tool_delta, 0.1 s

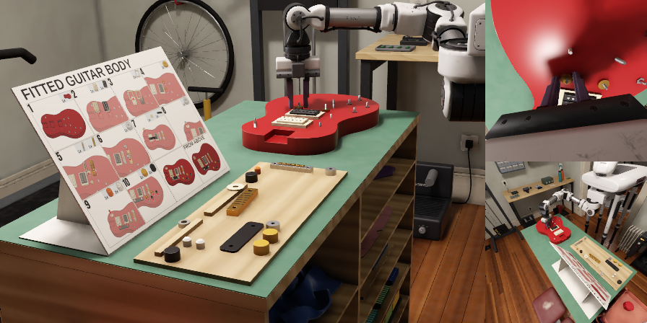R 128 395 1600, 0 100 0, 100 0 -5, 26. Base. Camera 1335, -2 32 95, 100 5 0

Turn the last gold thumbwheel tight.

R500500501500500446500 B500500500
